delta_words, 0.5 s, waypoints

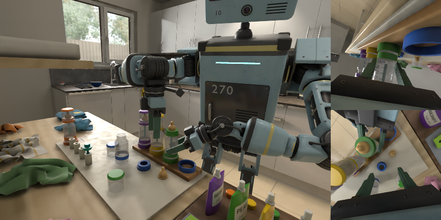R -32 216 554, 0 100 0, 28 -1 -96, 65. L 33 306 608, -84 51 17, -21 0 -98, 50. Base. Camera 380, 1 25 97, 100 -3 0

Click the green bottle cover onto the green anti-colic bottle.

R left 104 down 72 near 90 ccw 27 tipleft 1 open 4 L up 1 tipaway 0 close 10 B500500500
